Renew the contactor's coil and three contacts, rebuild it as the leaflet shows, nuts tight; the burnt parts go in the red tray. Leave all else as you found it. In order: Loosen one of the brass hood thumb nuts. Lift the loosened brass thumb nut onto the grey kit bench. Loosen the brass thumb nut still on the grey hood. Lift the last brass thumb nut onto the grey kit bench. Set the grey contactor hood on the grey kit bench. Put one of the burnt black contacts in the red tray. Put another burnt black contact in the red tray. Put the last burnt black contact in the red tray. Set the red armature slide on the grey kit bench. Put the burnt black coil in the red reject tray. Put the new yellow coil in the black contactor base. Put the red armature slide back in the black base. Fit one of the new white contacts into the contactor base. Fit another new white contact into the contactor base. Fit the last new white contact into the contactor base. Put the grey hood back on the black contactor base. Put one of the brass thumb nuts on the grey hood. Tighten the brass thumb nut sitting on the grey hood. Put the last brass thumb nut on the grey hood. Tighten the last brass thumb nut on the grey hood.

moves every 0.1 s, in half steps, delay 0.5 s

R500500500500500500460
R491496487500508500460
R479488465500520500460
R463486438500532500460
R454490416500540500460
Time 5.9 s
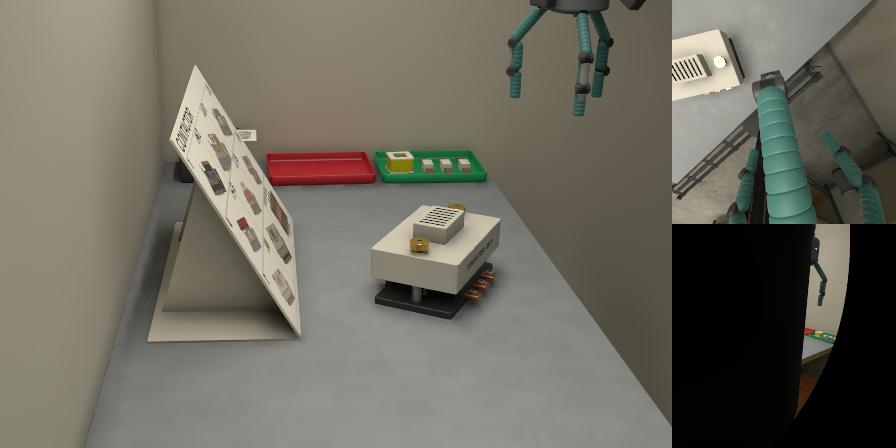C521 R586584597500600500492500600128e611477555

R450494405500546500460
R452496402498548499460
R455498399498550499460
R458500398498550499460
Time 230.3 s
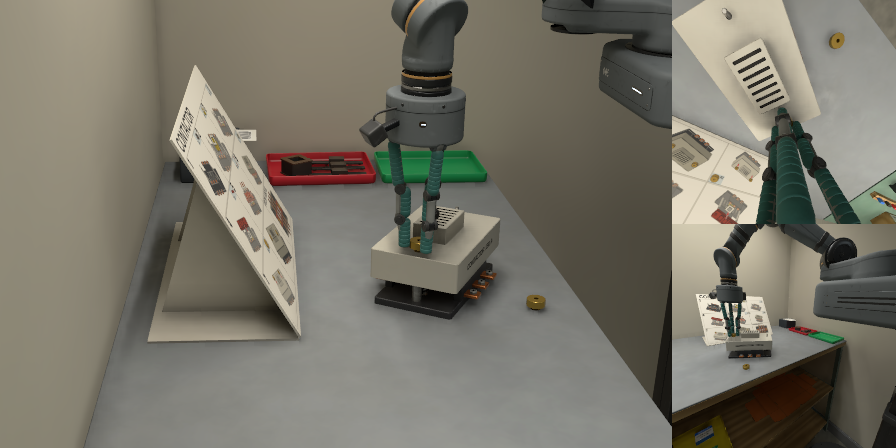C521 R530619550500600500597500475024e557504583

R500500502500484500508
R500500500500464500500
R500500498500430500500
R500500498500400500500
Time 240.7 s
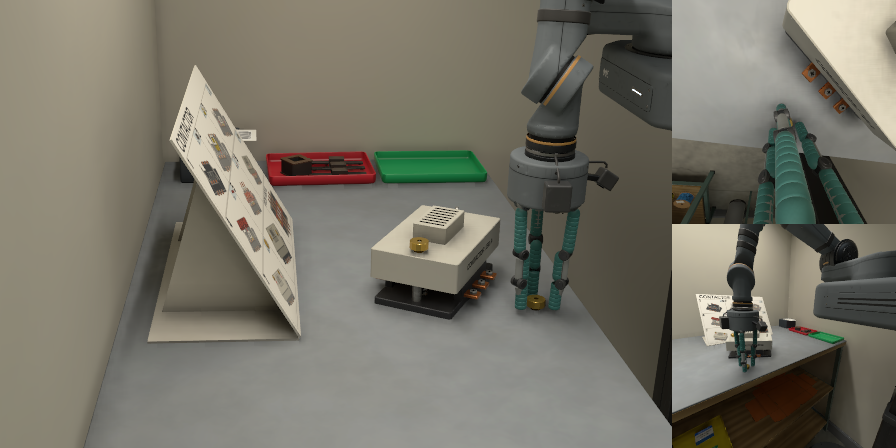C521 R571639549500600500413500550037e577510570

R500496500500498500492
R500482500500492500500
R500462500500482500500
R498440504500458500500
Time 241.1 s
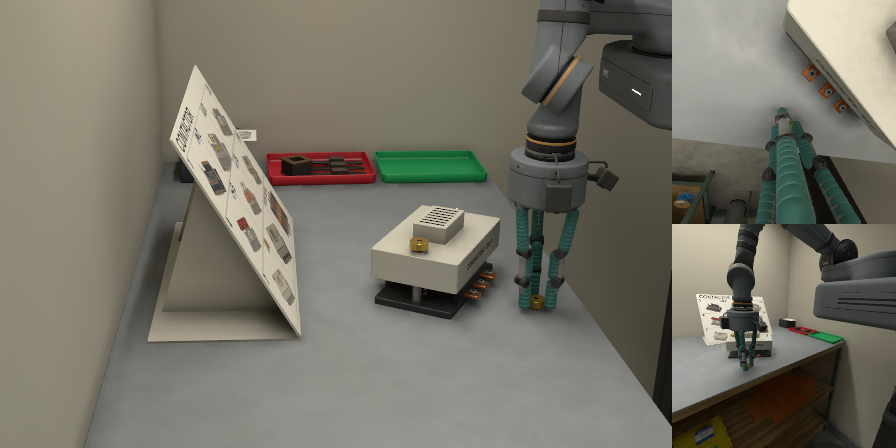C521 R571639549500600500413500550024e577510570

R494422508502432500500
R488410518502416500500
R483406526502408500500
R473410539502406500500
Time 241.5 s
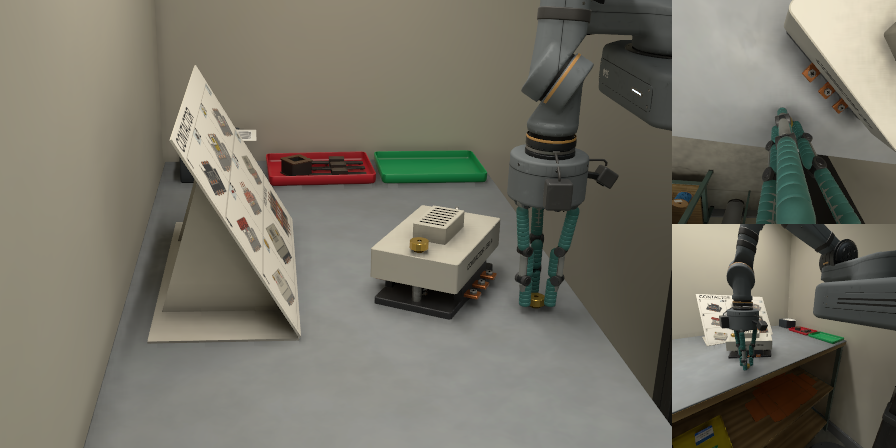C521 R571638549500600499412500548023e578509571

R465418551502406500500
R455438565502404500500
R447460575502404500500
R440482581502406500500
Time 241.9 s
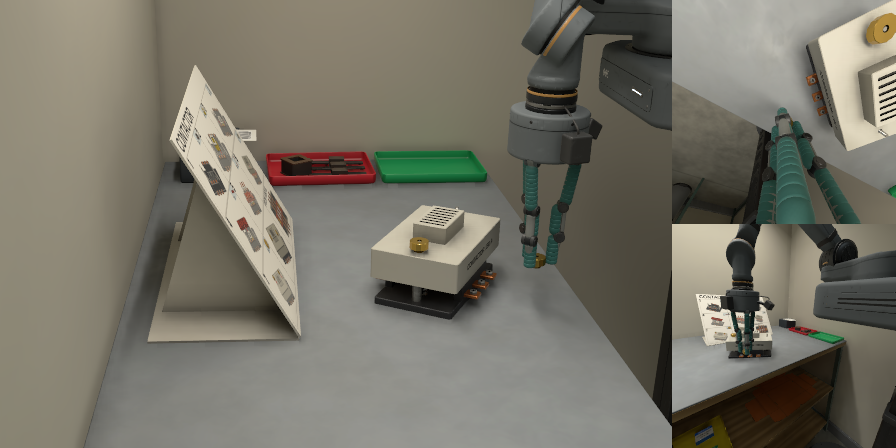C521 R569622551500600499400500504023e579496579

R440496581502408500500
R447506575502416502500
R455512563500426502500
R473524539500446502500
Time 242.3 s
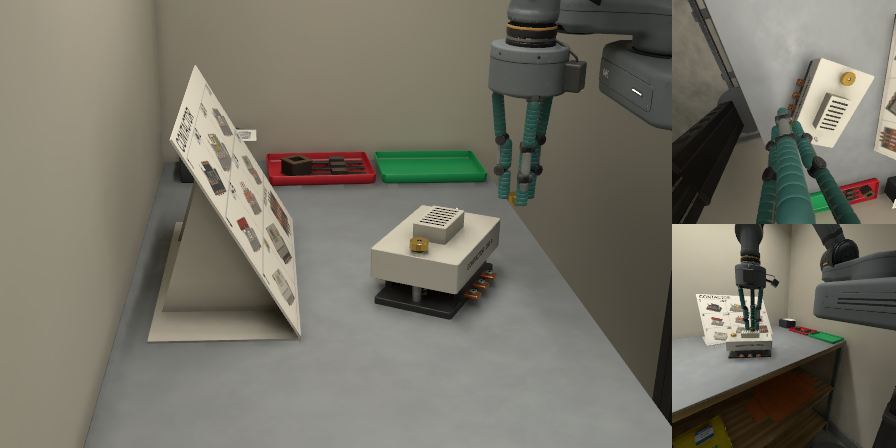C521 R562604561500600499422499438023e578484595

R488530516502468500500
R496520504502484502500
hold
hold
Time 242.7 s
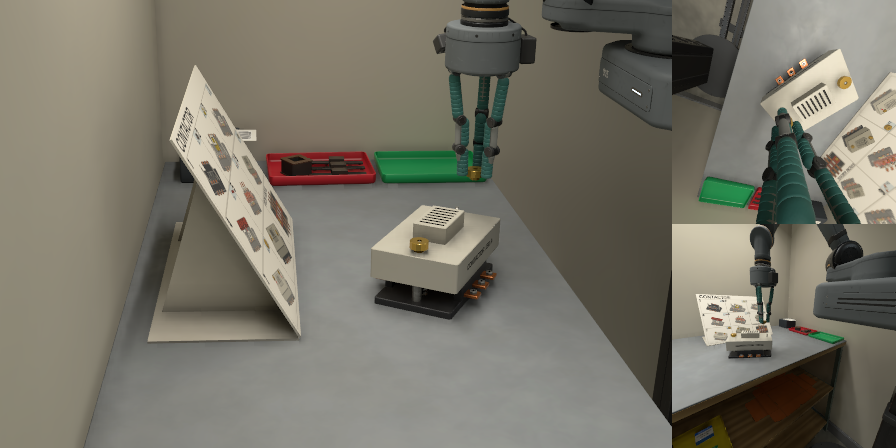C521 R550602579500600500477500403023e573482608

hold
R502514498
R502528496500500498500
R502534496
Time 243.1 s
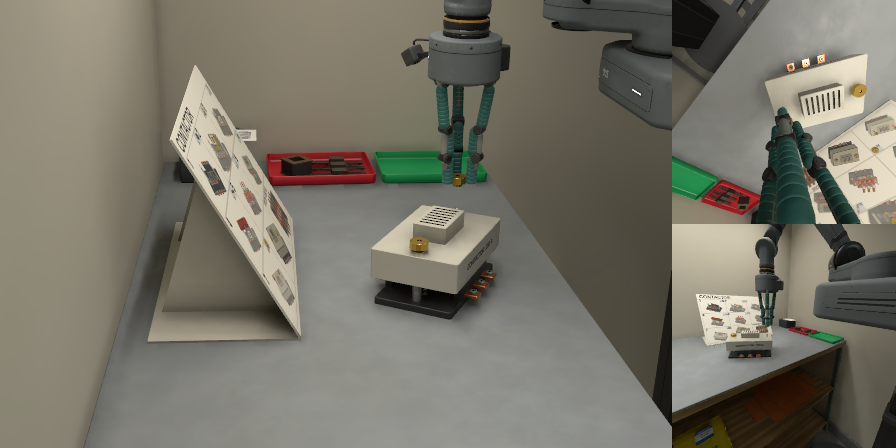C521 R547607584500600500506500400023e569485609

R500532498
R500524500
R500516500
R500516502
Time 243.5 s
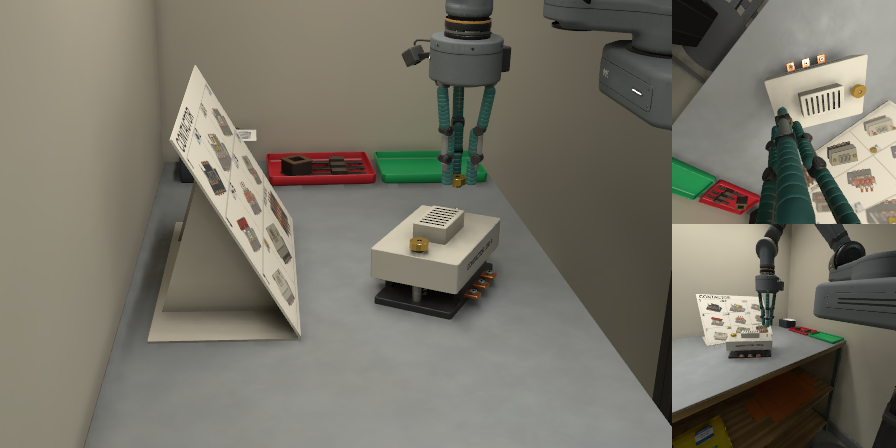C521 R547608584500600500506500400023e569485608

R500516500
hold
hold
R498502500500524500500
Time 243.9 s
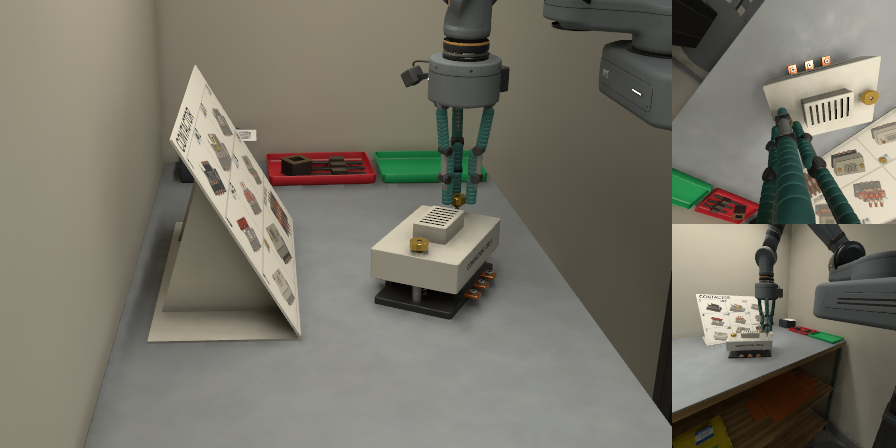C521 R547615584500600500506500400023e566489605

R500502500500550500500
R500502500500580502500
R500502500500602500500
R500502500500614500500e504504508
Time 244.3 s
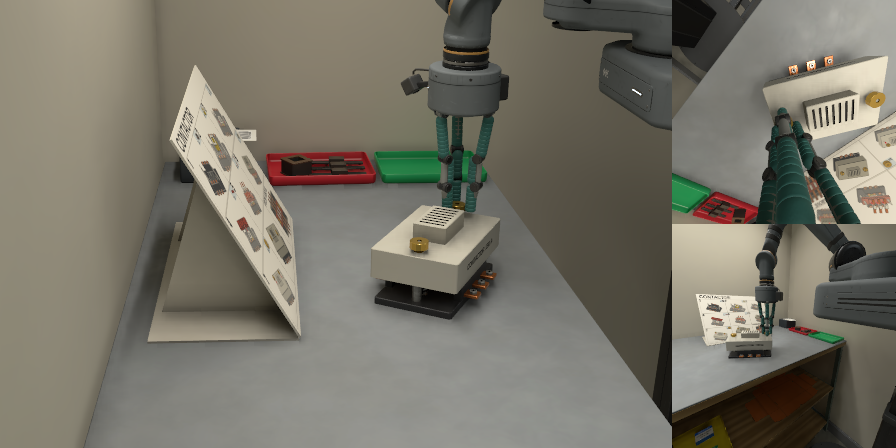C521 R547618584500600500506500400023e565491603

R500502500500616500500
R500502500500616500500
R500502500500614500500
R500502500500614500500
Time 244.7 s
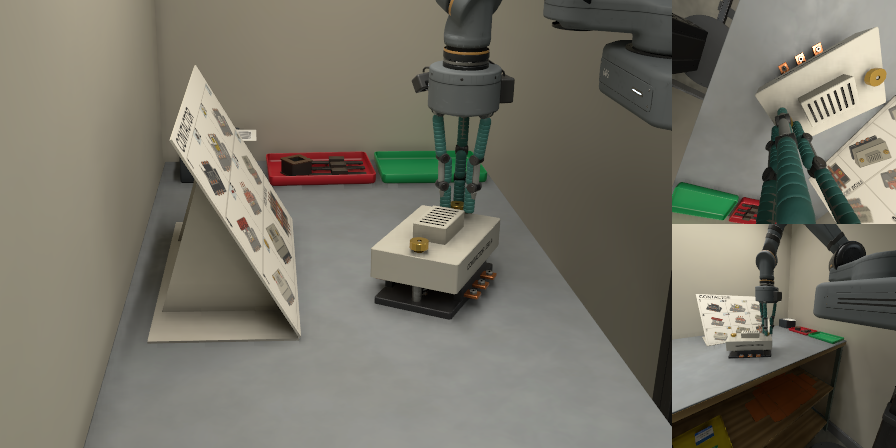C521 R547618584500600500472500404023e565491603

R500502502500614500500
R500502502500614500500
R500502502500614500500
R500502500500614500500
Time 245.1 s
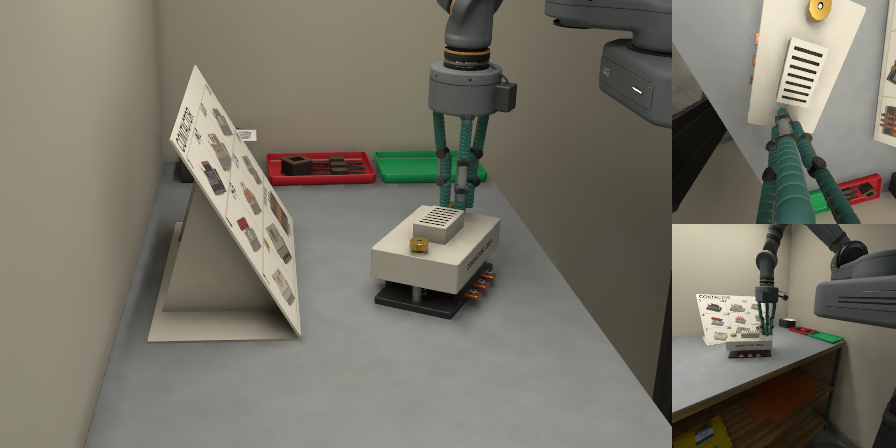C521 R547618584500600500409500458023e565492604

R500502500500614500500
R502502500500614500500
R502502500500614500500
R502502500500614500500
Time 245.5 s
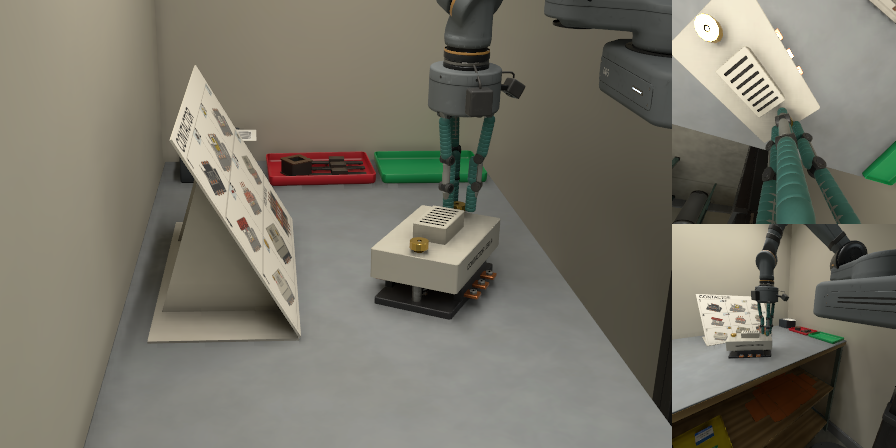C521 R547618584500600500409500541023e565491604

R502502500500616500500
R502502500500616500500
R502502500500614500500
R502502500500614500500
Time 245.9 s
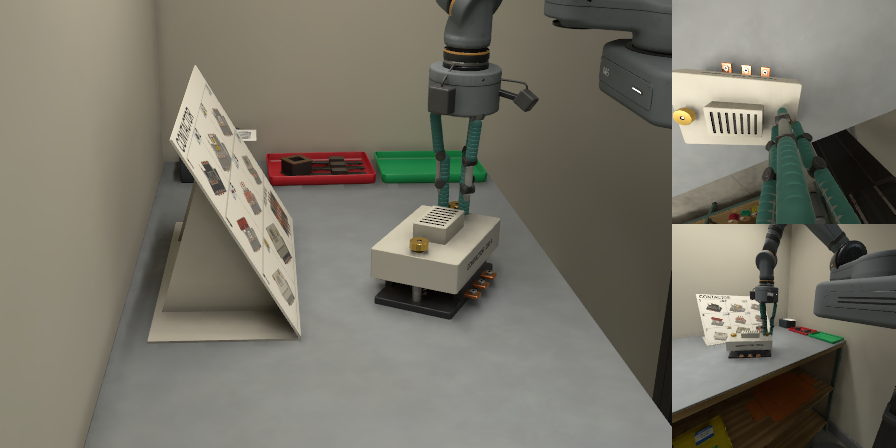C521 R547618584500600500471500596023e565491603

R502502500500614500500
R500502500500614500500
R500502500500614500500e502502504
R500502498500616500500
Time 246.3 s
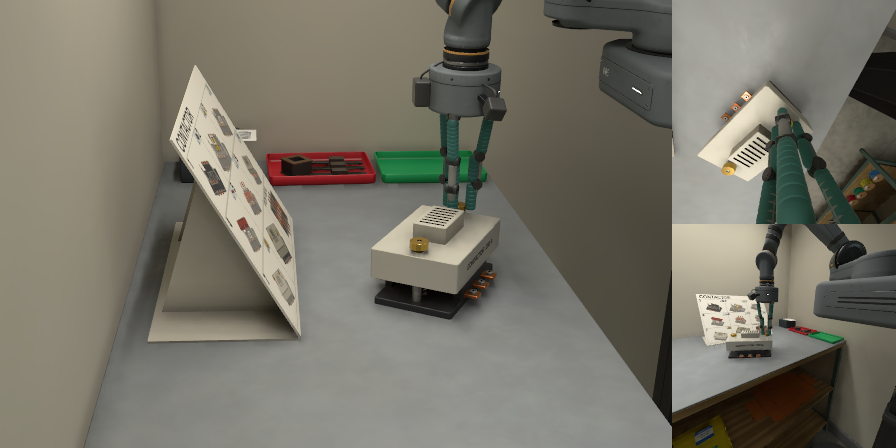C521 R547618584500600500554500584023e565491603

R500502498500606500500
R500502498500566500500
R500502500500524500500
hold
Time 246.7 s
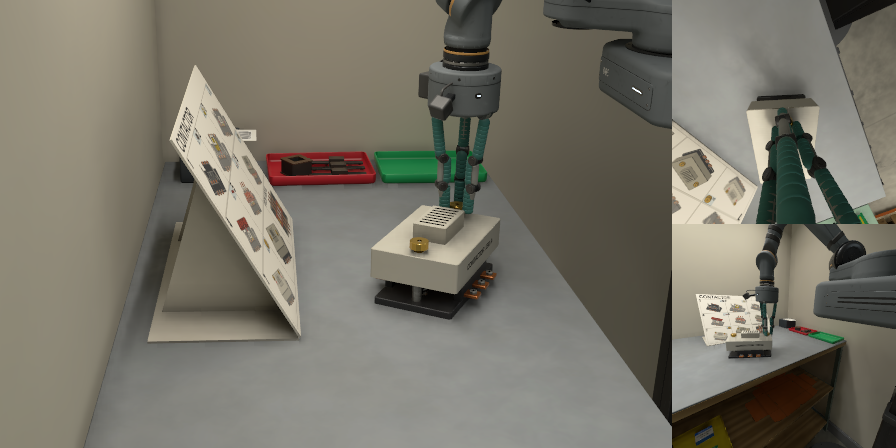C521 R547618584500600500599500516023e564491603

hold
R500502500500484500510
R500502500500462500508
R500502500500428500500
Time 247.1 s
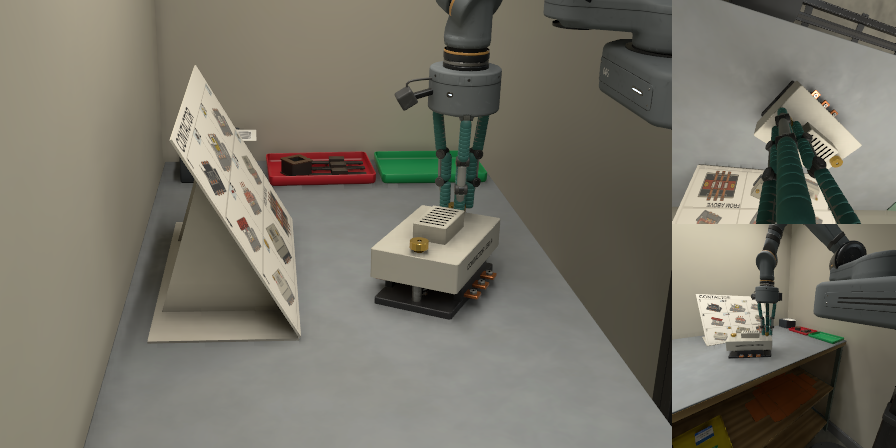C521 R547618584500600500585500447023e565491603

R500500500500398500500
R500500500500382500500
R500500500500380500500
R500500500500382500500
